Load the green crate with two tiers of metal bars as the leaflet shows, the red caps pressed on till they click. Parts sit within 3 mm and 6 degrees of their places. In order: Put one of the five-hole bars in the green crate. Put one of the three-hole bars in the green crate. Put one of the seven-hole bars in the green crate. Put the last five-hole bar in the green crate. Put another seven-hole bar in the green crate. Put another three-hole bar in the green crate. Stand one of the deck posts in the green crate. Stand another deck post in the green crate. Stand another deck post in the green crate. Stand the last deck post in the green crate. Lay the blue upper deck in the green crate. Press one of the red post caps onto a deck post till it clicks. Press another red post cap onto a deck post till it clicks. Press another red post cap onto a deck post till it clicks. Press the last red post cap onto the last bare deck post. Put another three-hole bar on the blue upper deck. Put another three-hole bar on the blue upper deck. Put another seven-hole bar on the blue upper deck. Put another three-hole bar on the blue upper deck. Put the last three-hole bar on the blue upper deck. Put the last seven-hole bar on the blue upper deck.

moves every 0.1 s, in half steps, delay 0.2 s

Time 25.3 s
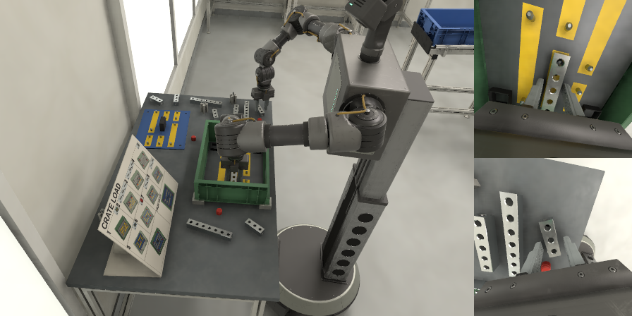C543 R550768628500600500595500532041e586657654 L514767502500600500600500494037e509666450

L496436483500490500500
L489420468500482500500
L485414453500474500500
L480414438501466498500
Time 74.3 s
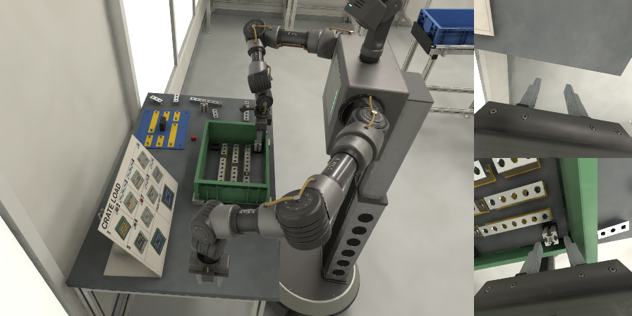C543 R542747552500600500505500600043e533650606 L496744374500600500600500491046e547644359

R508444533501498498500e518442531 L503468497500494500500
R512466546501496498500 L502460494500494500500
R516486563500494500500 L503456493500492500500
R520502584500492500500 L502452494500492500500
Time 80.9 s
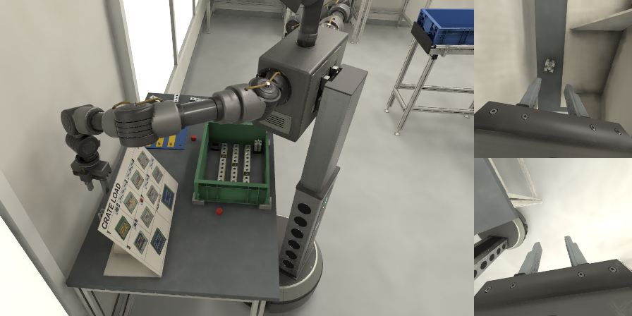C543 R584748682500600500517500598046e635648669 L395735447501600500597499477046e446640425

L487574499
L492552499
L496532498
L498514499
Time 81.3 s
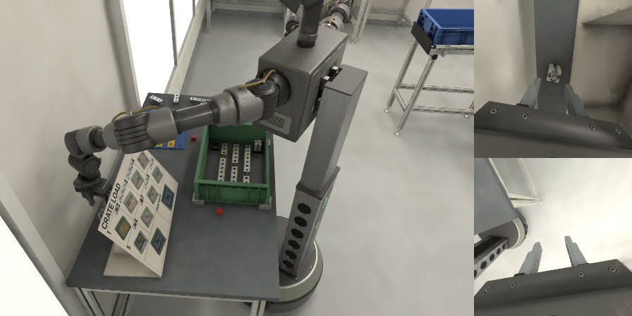C543 R584748682500600500517500598046e635648669 L393752447500600500597500477046e443650431

hold
L500500500
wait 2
L502508501
L503520503
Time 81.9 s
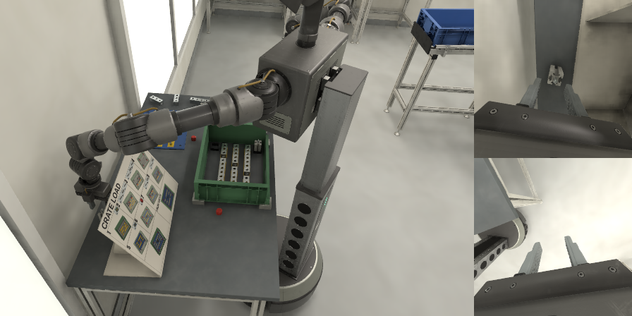C543 R584748682500600500517500598046e635648669 L392753447500600500597500477046e443651432

L505536504
L505544504
L503540503
L503528503
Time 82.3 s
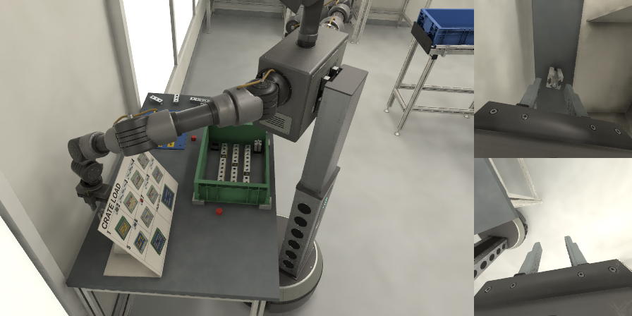C543 R584748682500600500517500598046e635648669 L393759447500600500597500477046e443655433

L502512501
hold
L500500500
L500500500500500500460
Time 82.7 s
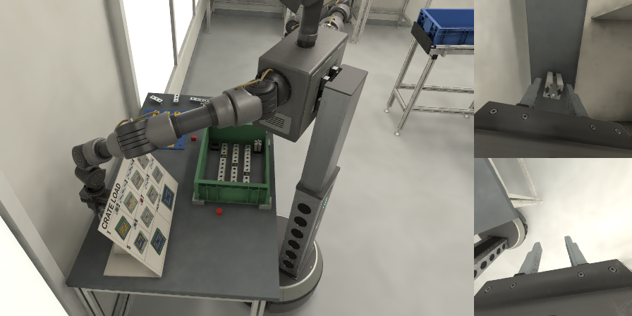C543 R584748682500600500517500598046e635648669 L394764448500600500597500477046e442657434

L500500500500500500460
L500500500500500500460
L500500500500500500460
L500500500500500500470
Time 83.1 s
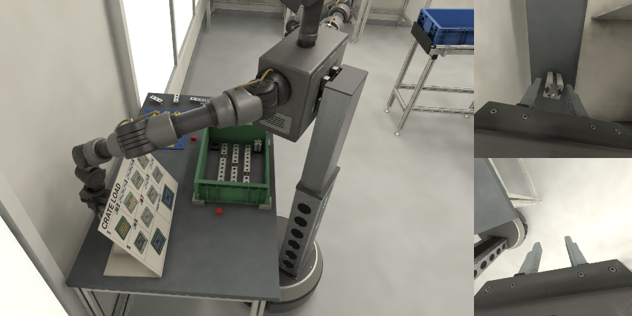C543 R584748682500600500517500598046e635648669 L394764448500600500597500477035e442657434

hold
L500494500
L500486500
L500474500
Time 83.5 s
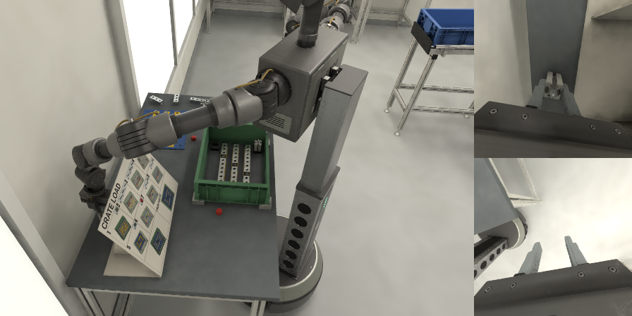C543 R584748682500600500517500598046e635648669 L394764448500600500597500477029e442657434

L501460498
L500456500
L500464500
L500480500
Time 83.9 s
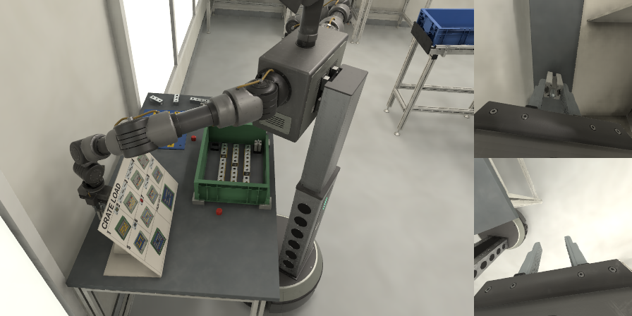C543 R584748682500600500517500598046e635648669 L393756448500600500597500477029e443653432

hold
L500498500
hold
hold
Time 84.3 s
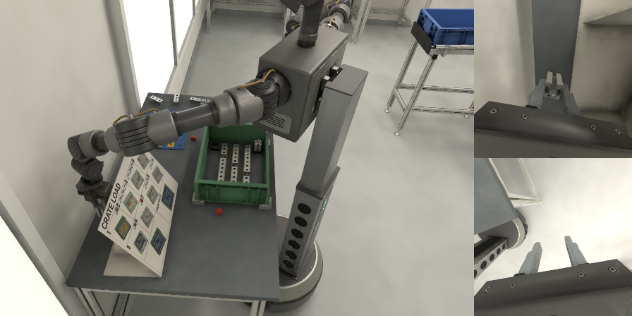C543 R584748682500600500517500598046e635648669 L393754448500600500597500477029e443652431

hold
L500490504
L501478509e500480500
L502458516500504500500
L505438524500506500500
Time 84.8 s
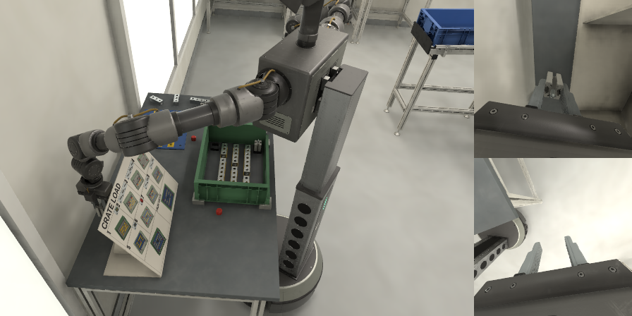C543 R584748682500600500517500598046e635648669 L393752448500600500597500477029e443650431

L507420535500508500500
L509406547500512500500
L511404558501514498500
L513406564499514497500
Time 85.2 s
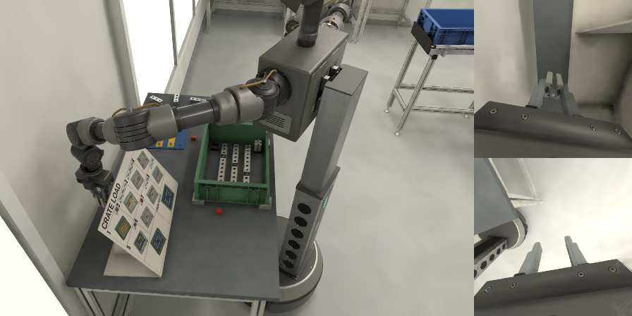C543 R584748682500600500517500598046e635647669 L395739454499600500596501473029e444641429

L515406569499516497500
L519410570500518500500e496444524
L520414573500520500500e498434532
L523414576500520500500e498426542
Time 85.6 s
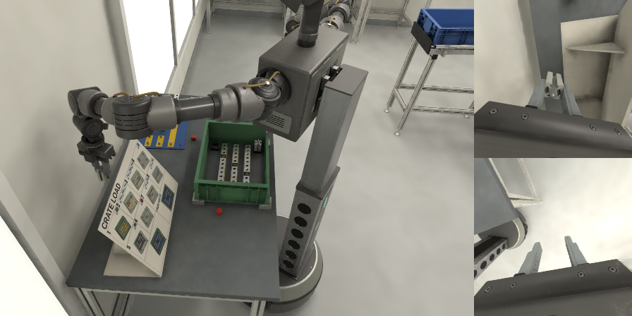C543 R584748682500600500517500598046e635647669 L398719467500600500592500462029e444631432

L527416576501520498500e499432545
L529418577501520498500e503432546
L531430573501520498500e505436547
L533442574500522500500
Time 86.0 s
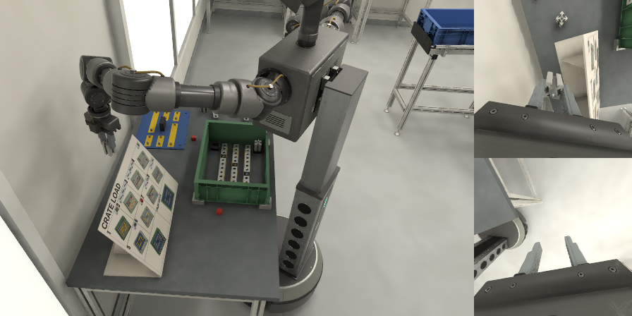C543 R584748682500600500517500598046e635648669 L403701483500600500586500449029e444617441

L540464577500524500500
L548486582501526498500
L555508587501528498500
L561524590500530500500e490496556
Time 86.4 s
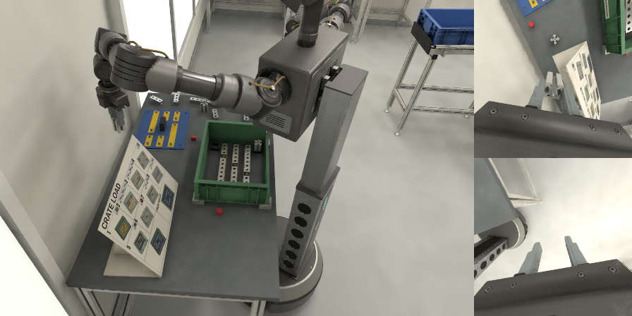C543 R584748682500600500517500598046e635647669 L411691499499600500576500435029e444609451

L567532586500530500500e491500559
L573536581501530498500e489506558
L575538576503530499500e490510561
L579540571502530501500
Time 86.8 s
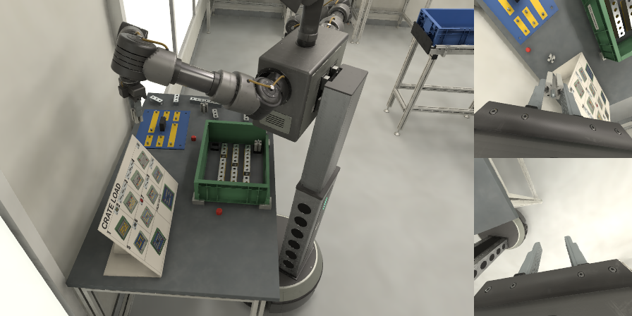C543 R584748682500600500517500598046e635648669 L424696517500600499560500420029e442609463

L582540568500530500500
L586538565501530498500
L590540560501530498500
L592540555500528500500
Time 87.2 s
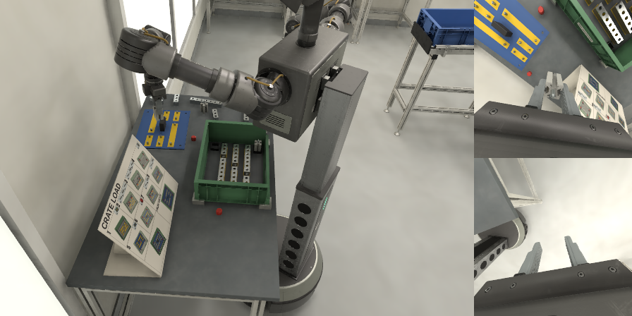C543 R584748682500600500517500598046e635648669 L441704532500600499541500409029e440612478

L594540549500528500500
L597538544501528498500
L600538541501526498500
L599540538500526500500
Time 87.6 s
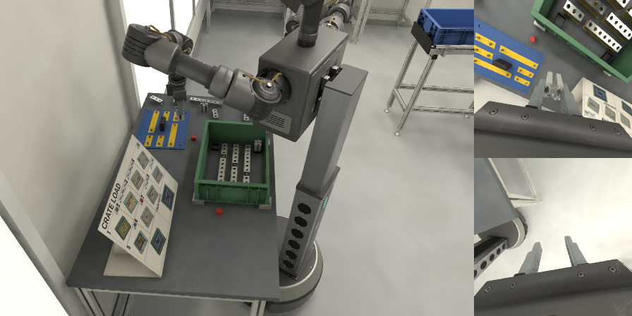C543 R584748682500600500517500598046e635648669 L461713544500600499521499402029e442617495

L594542534500524500500
L583546525500520500500
L562554517501516498500
L542566508503512499500
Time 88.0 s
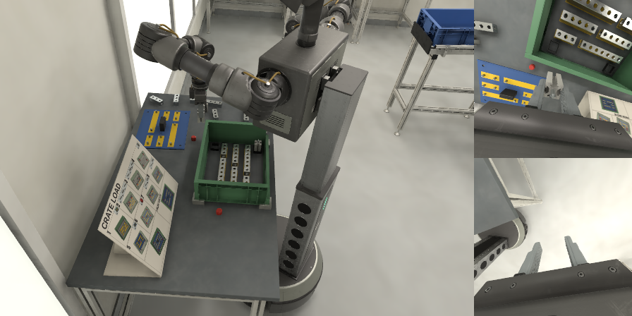C543 R584748682500600500517500598046e635648669 L479720550500600499505499400029e445622509

L526586504
L516602502500504500500e509586532
L510602502e509582525
L507590503
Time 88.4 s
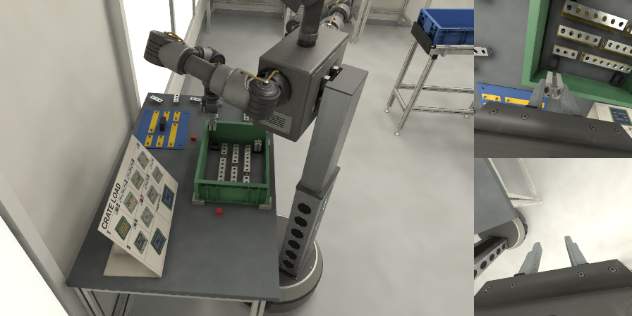C543 R584748682500600500517500598046e635648669 L490738553500600500496500400029e449640522

L506572500502502501500
L503550499
L501534498
L501526498
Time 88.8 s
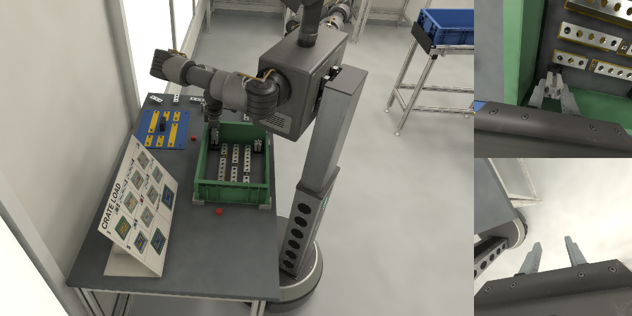C543 R584748682500600500517500598046e635648669 L492755554500600500494500400029e450653524

L501520498
L500518500
L499510502
hold
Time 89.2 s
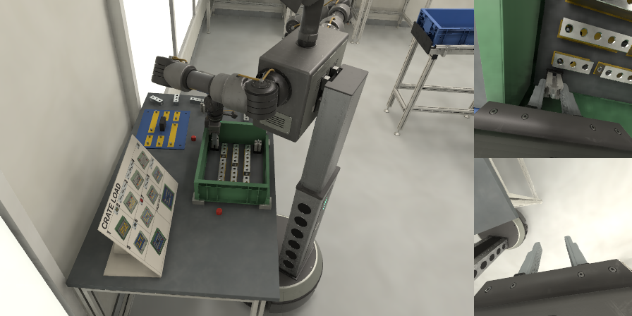C543 R584748682500600500517500598046e635648669 L492761553500600500494500400029e451657524

hold
L500500500 B500500500
hold
hold
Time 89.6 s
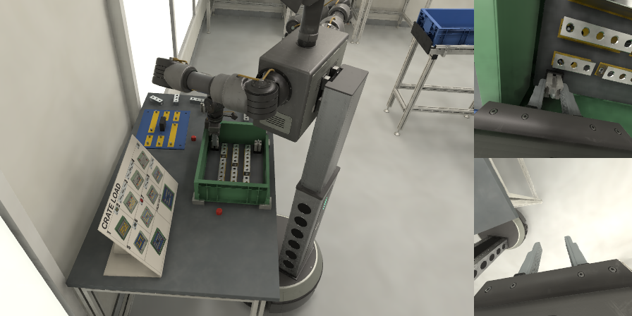C543 R585748682500600500517500598046e635648669 L492761553500600500494500400029e451657524

hold
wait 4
L500500500500500500515
L500500500500500500514
hold
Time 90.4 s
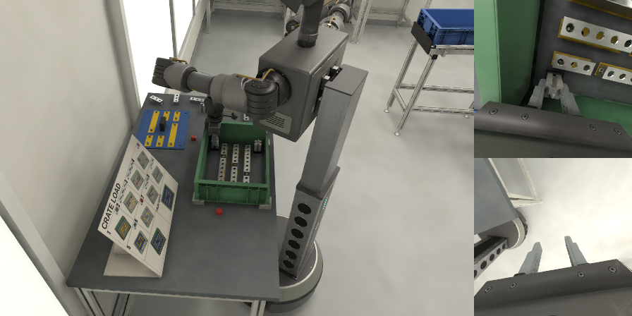C543 R584748682500600500517500598046e635648669 L492761553500600500494500400029e451657524

hold
L500498500
L498490499
L494476498
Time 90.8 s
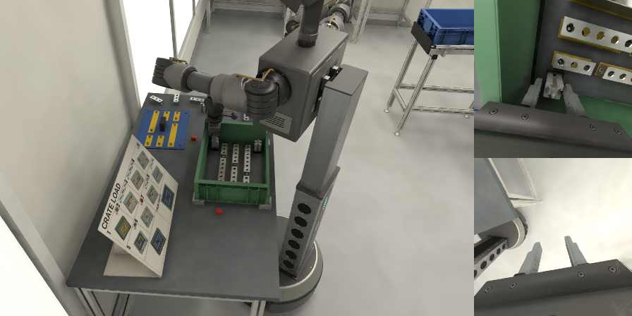C543 R584748682500600500517500598046e635648669 L492761553500600500494500400043e451657524

L493454497500498500500
L491434496
L490414494500498500500
L486406492500496500500
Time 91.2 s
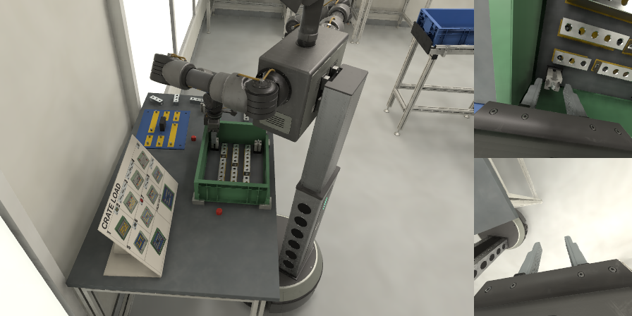C543 R584748682500600500517500598046e635648669 L491752553500600500495500400043e449650522

L479418489500496500500e489424474
L470440483498494499500
L455464477498490499500
L440484471500488500500
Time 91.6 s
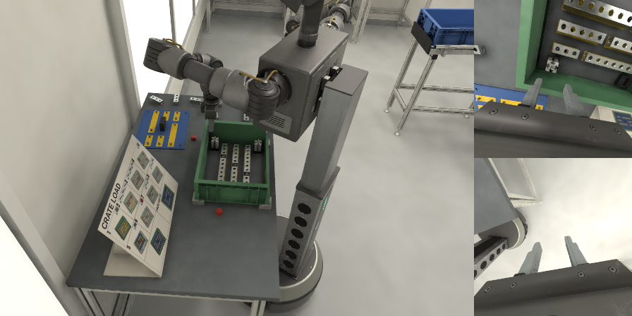C543 R585748682500600500517500598046e635648669 L486735551500600500498500400043e446635517

L421500461500484500500
L407508453500480500527
L398512448500478500500
L396514447500478500500e476502410
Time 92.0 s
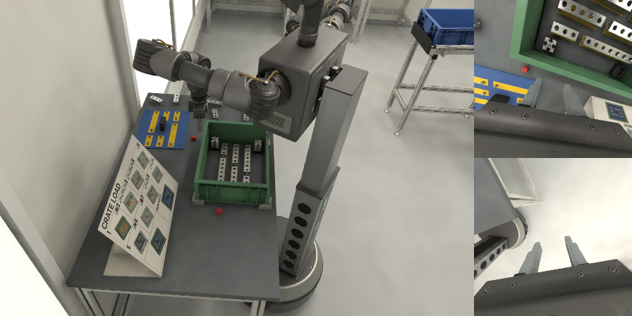C543 R584748682500600500517500598046e635648669 L471734544500600500510500400043e440634501

L398514448500478500500
L397514450500478500500
L398514448500478500500
L396514449499478502500
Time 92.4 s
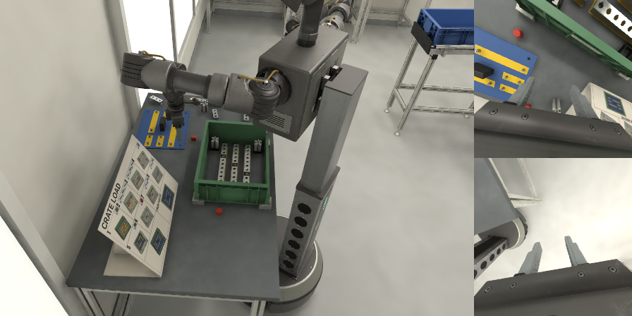C543 R584748682500600500517500598046e635647669 L449737533500600500526500403070e435635483

L397516450499480502500
L403518452500480500500e499510465
L417524460500482500500
L436526467499486502500
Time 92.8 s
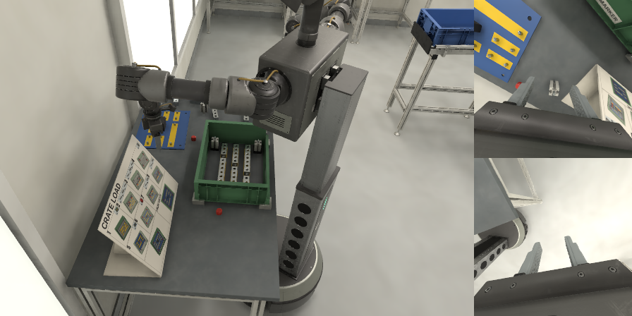C543 R584748682500600500517500598046e635647669 L427741522501600500540500408070e434637472

L461524480501492503500
L479516489501496503500
L490508494
L496502498500498500500
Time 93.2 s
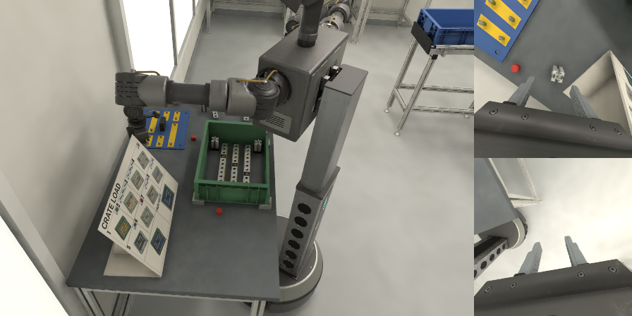C543 R584748682500600500517500598046e635647669 L418745518500600500547500411070e434640470

hold
hold
hold
hold
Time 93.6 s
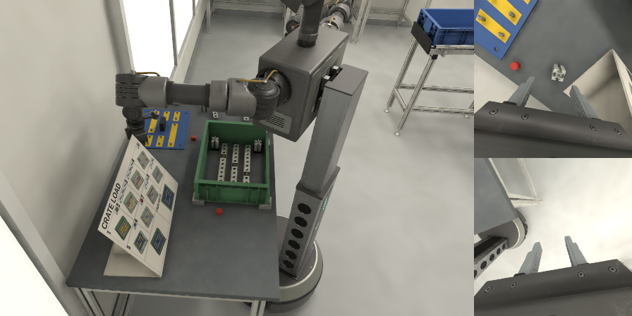C543 R584748682500600500517500598046e635647669 L417746517500600500548500412070e434641470

L503500499
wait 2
L500500500500500500514
L500508500
L499520502
